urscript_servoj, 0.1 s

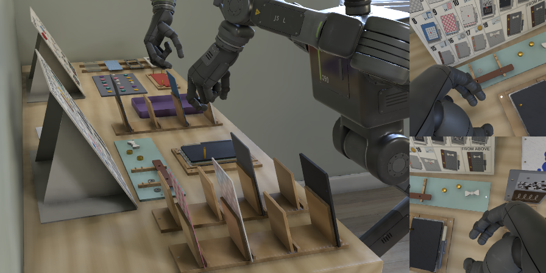R joints 135 59 -113 99 -56 74 -116, 465 -208 209, -42 61 -67, 80 -10 -60, 26, tips 15 26 125, 24 67 125, 6 67 125, -10 40 66, -21 39 59. L joints 122 49 -94 113 98 -74 75, 458 119 185, -29 -34 -89, -95 -1 31, 34, tips 15 -22 124, 24 -71 125, 6 -71 125, -10 -40 66, -21 -39 60. Torso joints 191. Base. Camera 825 1295 531, -27 -90 -33, -96 29 0
servoj([2.3583, 1.0354, -1.9700, 1.7353, -0.9727, 1.2889, -2.0225]) # right
rq_move(185) # right
set_thumb([0.015, 0.026, 0.125]) # right
set_index([0.024, 0.067, 0.125]) # right
set_middle([0.006, 0.067, 0.125]) # right
set_ring([-0.010, 0.040, 0.066]) # right
set_little([-0.021, 0.039, 0.059]) # right
servoj([2.1331, 0.8623, -1.6362, 1.9660, 1.7126, -1.2946, 1.3087]) # left
rq_move(165) # left
set_thumb([0.015, -0.022, 0.124]) # left
set_index([0.024, -0.071, 0.125]) # left
set_middle([0.006, -0.071, 0.125]) # left
set_ring([-0.010, -0.040, 0.066]) # left
set_little([-0.021, -0.039, 0.060]) # left
set_torso([0.191])
set_base([0.000, 0.000, 0.0000])

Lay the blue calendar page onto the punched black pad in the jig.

servoj([2.3817, 1.2957, -1.9207, 1.8281, -1.0968, 1.2273, -2.2113]) # right
rq_move(184) # right
set_thumb([0.015, 0.026, 0.124]) # right
set_index([0.024, 0.068, 0.125]) # right
set_little([-0.021, 0.039, 0.060]) # right
servoj([2.1333, 0.8611, -1.6366, 1.9647, 1.7120, -1.2953, 1.3083]) # left
set_base([0.000, 0.000, -0.0002])
